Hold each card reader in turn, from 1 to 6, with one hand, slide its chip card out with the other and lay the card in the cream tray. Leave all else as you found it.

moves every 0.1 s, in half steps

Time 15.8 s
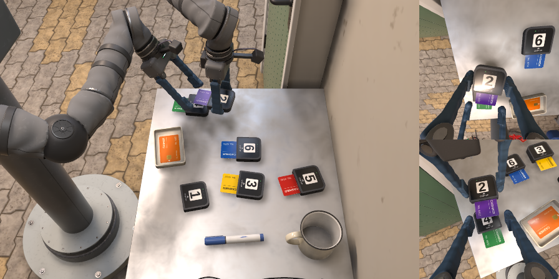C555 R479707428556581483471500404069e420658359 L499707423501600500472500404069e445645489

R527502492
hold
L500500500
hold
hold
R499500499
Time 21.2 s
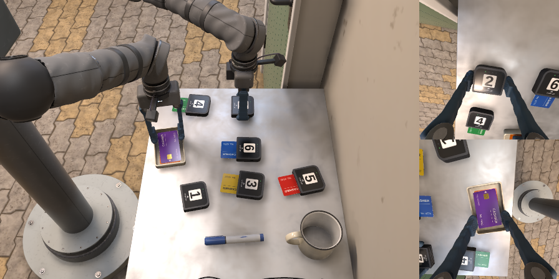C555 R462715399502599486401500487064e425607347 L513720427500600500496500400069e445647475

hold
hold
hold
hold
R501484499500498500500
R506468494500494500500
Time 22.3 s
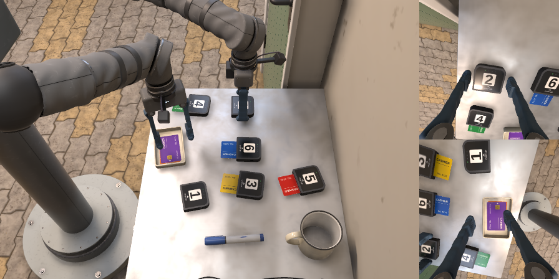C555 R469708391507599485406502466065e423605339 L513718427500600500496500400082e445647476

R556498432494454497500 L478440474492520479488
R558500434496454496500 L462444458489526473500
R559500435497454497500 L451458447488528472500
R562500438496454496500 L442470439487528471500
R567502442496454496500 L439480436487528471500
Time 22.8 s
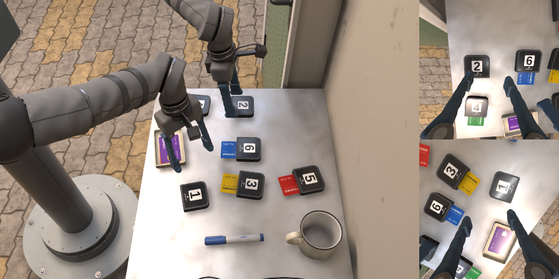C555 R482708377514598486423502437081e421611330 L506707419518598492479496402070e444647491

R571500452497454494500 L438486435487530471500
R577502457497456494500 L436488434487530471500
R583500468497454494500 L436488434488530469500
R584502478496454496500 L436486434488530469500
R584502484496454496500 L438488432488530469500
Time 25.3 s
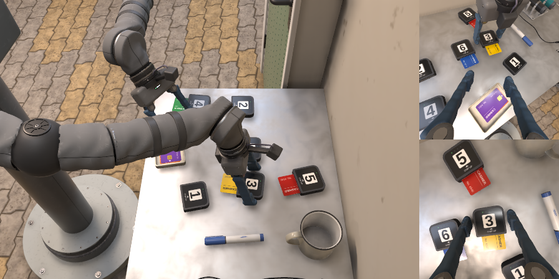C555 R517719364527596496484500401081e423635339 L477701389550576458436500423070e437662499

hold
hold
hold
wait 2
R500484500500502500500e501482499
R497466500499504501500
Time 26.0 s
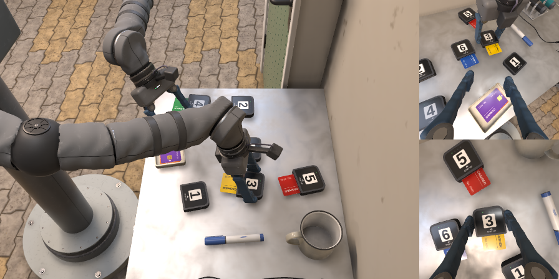C555 R517718364527596496483500401068e424635339 L478701389550576458436500423070e437662499

R486450506503516506500
R473448513505528513500
R458456521507536515500
R447464527508538518500
R438476530508540518500
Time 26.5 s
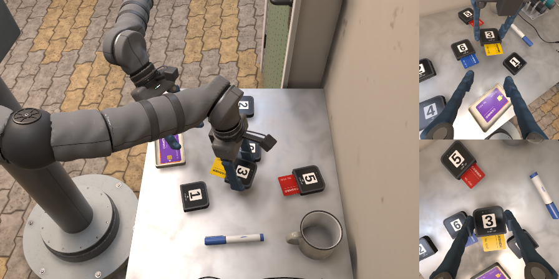C555 R510709368518598495463502407068e424627337 L477701389550576458436500423070e437662499

R436484530509540520500
R436490533509540520500
R439492533508538518500 L503502497
R450496527505532515500 L518508487
R464498518505524513500 L533516474
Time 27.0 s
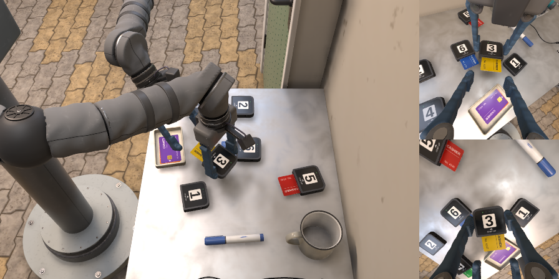C555 R498707374505600497439500421068e424623335 L479702388550576458436500423070e437662498

R479498510 L537518469
L533516474
hold
L510504493
hold
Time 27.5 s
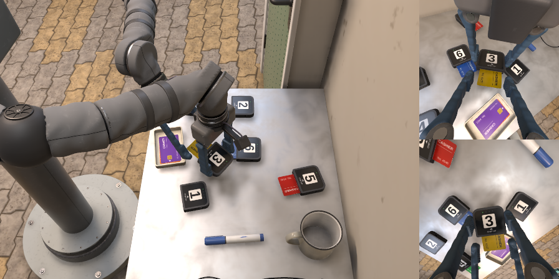C555 R496707375502600498436500423068e424623335 L484704384550576459436500423070e438663493

hold
hold
L500500500500500500478
hold
hold
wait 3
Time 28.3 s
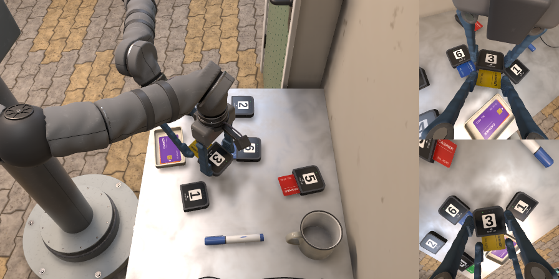C555 R496707375502600498436500423068e424623336 L484704384550576458436500423053e438663493

L499500501
L490496507500500500494
L481494517
L464488529
L453484538
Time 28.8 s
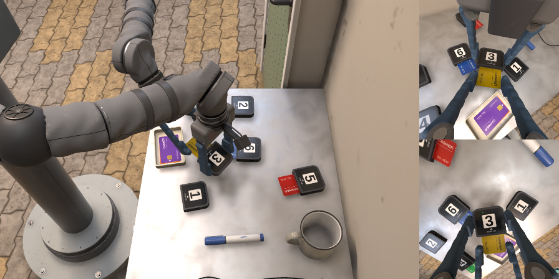C555 R495707375502600498436500423068e424623335 L482704386550576458436500423053e437663495

L449484542
L451484539e494490541
L469490526
L485496513
hold
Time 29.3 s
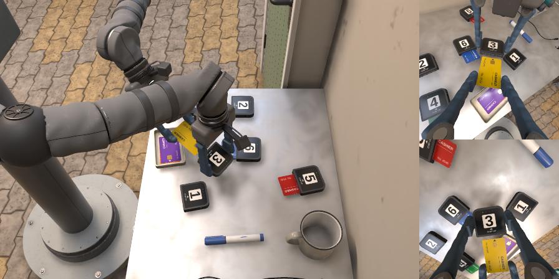C555 R496707375502600498436500423068e424623335 L473701393550576458436500423053e436662503

R500500500 L499500501
hold
hold
R510500496498494496500 L496500502501506501500
R522502488497486494500 L492500503504514501500
R541504478494476489500e503506508 L485502505509524505500
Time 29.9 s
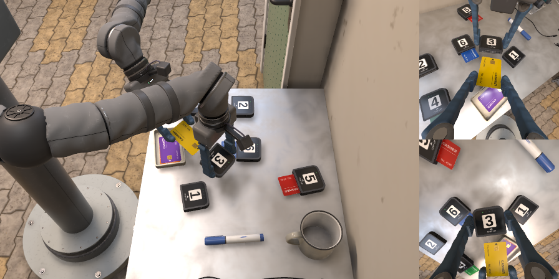C555 R498707374504600497440500420068e424623336 L472701393547577457433501426053e436661503

R556506470493466485500e503510511 L479504508513534507500
R566508466492460482500 L475506509514540508500
R570510464491456480500 L473508511516544510500
R569520466492456479500 L475510512516544510500
R564528467492456479500 L476512510514544511500
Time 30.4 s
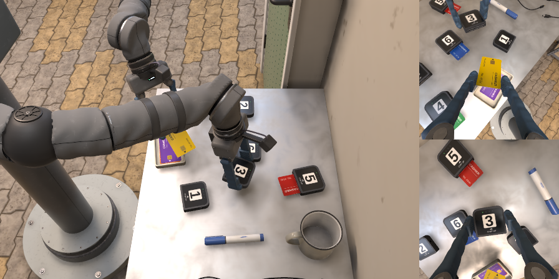C555 R511709367518598495466502406068e424627338 L467703395530584455414503449053e437656507

R549540475492460482500 L476514510516544510500
R535546484493468485500 L479518510516544510500
R518546492494480489500 L480520512516544510500
R508538497 L485524510514542508500
R501524499 L488534510512534508500
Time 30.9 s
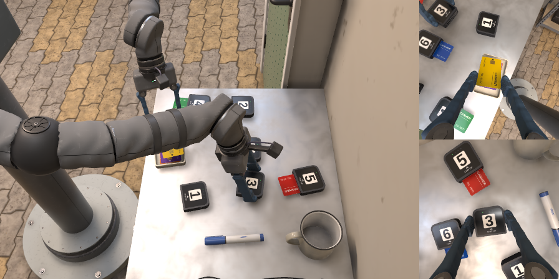C555 R517718364527596495483500401068e424634339 L463707397510590458402501479053e439652507

L490544510509524505500
L493546510506514503500
R500502500 L496540507
L499524504
L500512503
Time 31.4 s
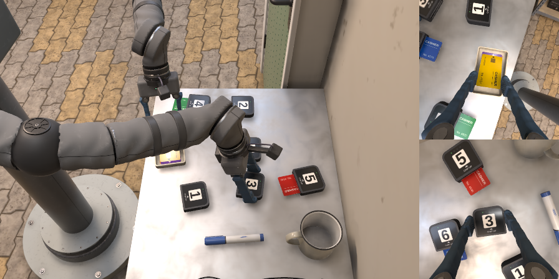C555 R517719364527596495483500401068e424635339 L462714399505592460401500487053e438655506

hold
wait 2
R500500500500500500513 L500502500500500500513
hold
hold
L500500500
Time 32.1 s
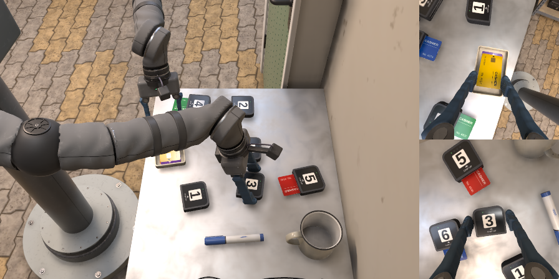C555 R517719364527596495483500401081e424635339 L462715399505592460401500487062e438656506

hold
hold
hold
hold
L501484501500498500500
R501498501 L503468506501494501500
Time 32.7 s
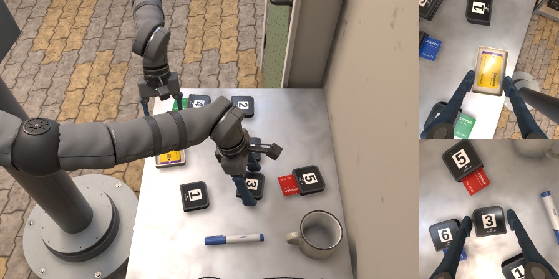C555 R517719364527596495483500401081e424635339 L462714399505592460401500487066e438655506

R501484501500498500500 L510464515504482504500
R497466503501496499500 L516472524509470508500
R483448512501484496500e492456451 L522482532510460510500
R465442522501472493488 L525488538512456511516
R444452538503462491500 L526492539512454511500
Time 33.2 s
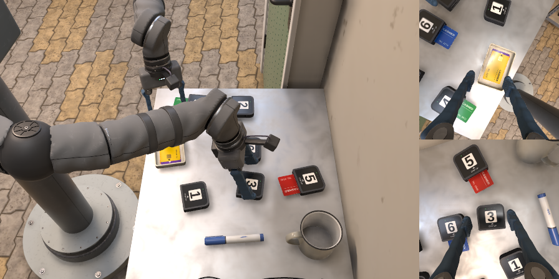C555 R515712366530595498491500400081e422629332 L465709404508594467406496466066e440649507

R432466548505458491500 L528496540512454511500
R423478554505456491500 L525500540512454511500
R421486557505456491500 L526500542512454511500
R419490558504456490500 L526500542513454512500
R419494558504456490500 L526502539513454512500
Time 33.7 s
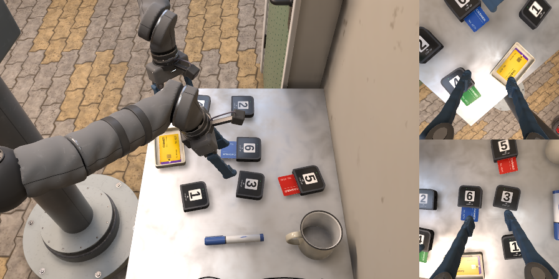C555 R500707376536593510522502402069e416624316 L471708413510597478423493436082e441644508

R419494558505456491500e475496457 L526502539512454511500
R418494557504456493500e478498462 L525504540512454511500
R419494556504456493500 L525506540512454511500
R419494556503458491500 L525508540512454511500
R421494557504458490500 L524510539512454511500
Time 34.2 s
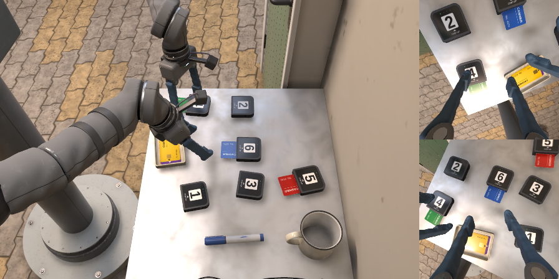C555 R483705388537590524551502414069e411625308 L476709421507599489449494414082e442639507

R425494553504460490500 L522512538512454511500
R439494544504466493500 L523516536512454511500
R457496531503476497500 L521516533512458511500
R474498519501486499500 L516516526510466510500
L512512520507476507500
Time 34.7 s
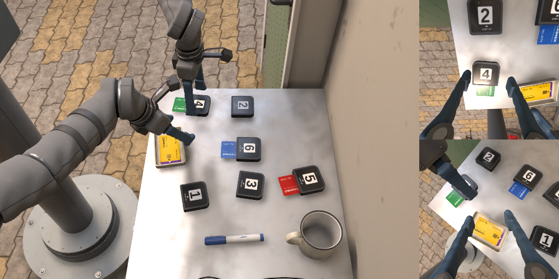C555 R471704397535588533569500427069e409626305 L481712429501600498479499402082e444637504

L507506510503486503500
hold
hold
hold
L499518499
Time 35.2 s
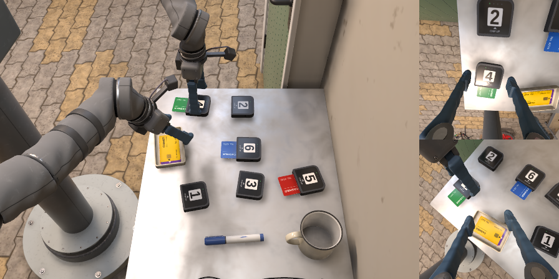C555 R470704397535587534570500428069e408626304 L482713430500600500485500401082e444636504

L499532499
L497540497
L499534499
hold
L500510500
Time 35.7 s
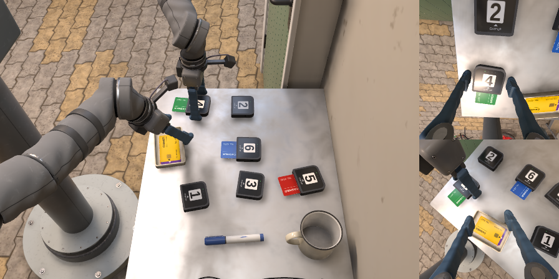C555 R470704397535587534570500428069e408626304 L482719430500600500485500401082e443640503

hold
L500502500500500500478
hold
hold
hold
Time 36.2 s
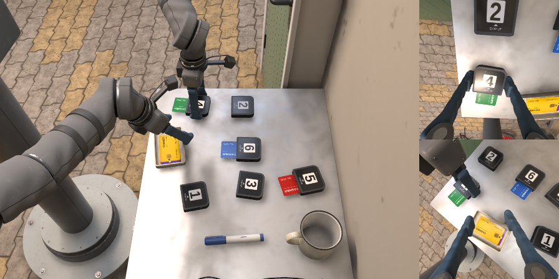C555 R470704397535587534570500428069e408626304 L482720429500600500485500401069e443640503

hold
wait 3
L500484500500498500500
L500468497501494501500
L501458493500482503500
L503460489499468504500
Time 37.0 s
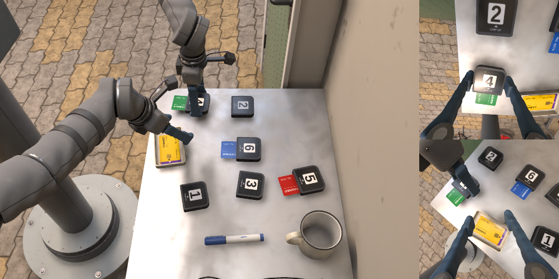C555 R470704397535587534570500428069e408626304 L482716429500600500489500401069e444638503

L505466486499458507500
L507470481499452507500
L508474474499450507500
L509478470497450506500
L509484467497452506500
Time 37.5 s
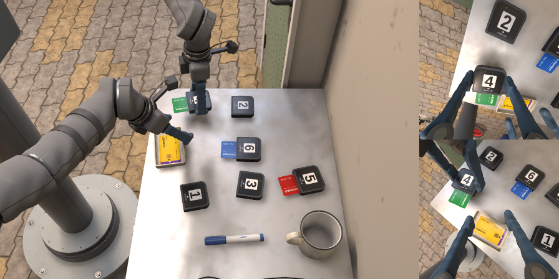C555 R470704397535587534570500428069e408626304 L483710425495600498522499403069e446633498

L509488467497452506500
L511490466497452506500
L512490464497452506500
L512492464497452506500
L511496466497454506500
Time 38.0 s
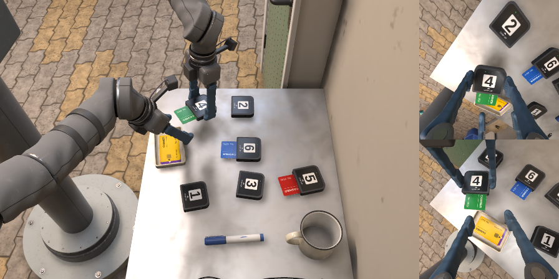C555 R470704397535588534570500428069e408626304 L485708417492600494555499416069e447630492

L506498473499464504500
R503502503 L505498480497474503500
R517506517 L503498489499484501500
R532510530 L503498494
R536512537
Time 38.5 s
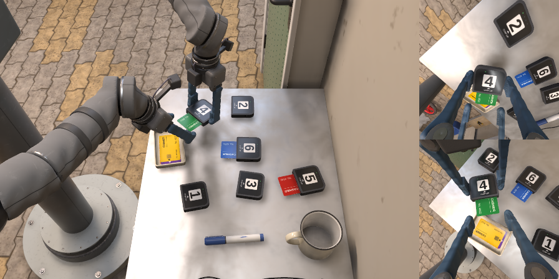C555 R472705399535587534570500428069e410627307 L486707414491599491569500428069e448630489

R532510530
R519506518
hold
R503500503
hold
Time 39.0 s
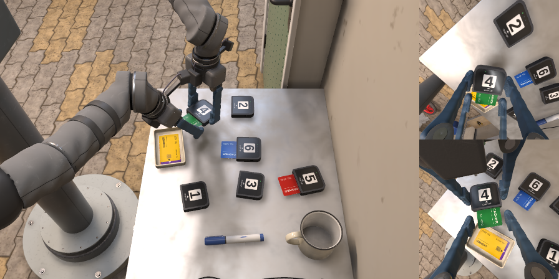C555 R477706403535588534570500428069e413628312 L486707413491599491570500428069e448630489

hold
R500500500500500500477
hold
hold
hold
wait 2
